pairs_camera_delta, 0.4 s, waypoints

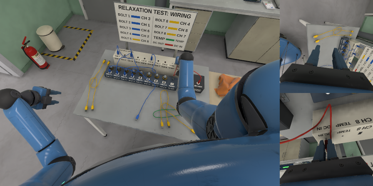R 298 -220 999, 14 -10 99, -97 -19 12, 12. L -435 22 705, 15 0 99, 27 -96 -4, 40. Base. Head -21 60. Camera 1747, 0 -50 -87

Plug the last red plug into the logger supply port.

R: position x=+0 y=+6 z=+10 rotation rx=-0.4 ry=-0.2 rz=+0.0 grip=-12 | L: position x=+0 y=-1 z=+1 | base forward=+0 left=+0 turn_left=+0.0 | head pan=+1.0 tilt=-0.1
